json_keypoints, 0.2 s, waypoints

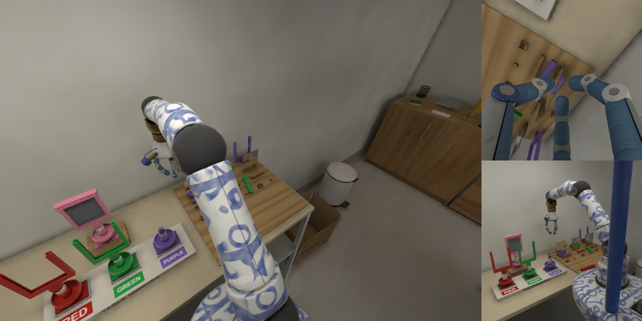R 614 -23 1089, -1 1 -100, 100 0 -1, 20, tips 0 -18 147, 16 9 147, -16 9 147. Base. Camera 9 101 1618, 62 -45 -65, -59 -81 0
{"arm": {"points": [614.7, -23.9, 1208.6, 593.6, -22.6, 1088.8, 634.1, -22.7, 1088.5], "thumb": [0.0, -18.2, 146.8], "index": [15.7, 9.0, 146.7], "middle": [-15.8, 9.4, 146.5]}, "base": [0.0, 0.0, 0.000]}

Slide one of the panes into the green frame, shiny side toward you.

{"arm": {"points": [631.1, -67.2, 1186.7, 610.5, -66.3, 1066.7, 651.1, -66.5, 1066.6], "thumb": [0.0, -18.3, 146.8], "index": [15.6, 8.9, 146.7], "middle": [-16.2, 9.6, 146.9]}, "base": [0.0, -0.2, 0.000]}
